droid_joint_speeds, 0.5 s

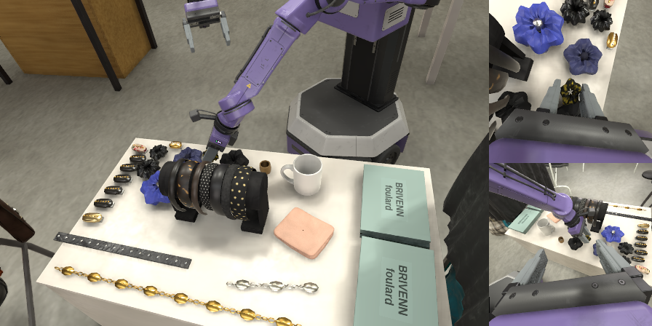R joints 117 57 64 111 120 36 -45, 540 -82 326, 32 75 -57, 93 -37 3, 94. L joints 107 -15 -2 61 59 -31 116, 684 60 81, 38 -36 -86, -70 -72 -1, 38. Torso joints 384. Camera 931 732 759, -32 -61 -73, -81 57 -12

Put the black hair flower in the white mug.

[0.00, 0.00, 0.00, 0.00, 0.00, 0.00, 0.00, 0.00, 0.63, 0.30, 0.28, 1.01, 0.12, 0.70, -0.37, 0.66, -0.001]
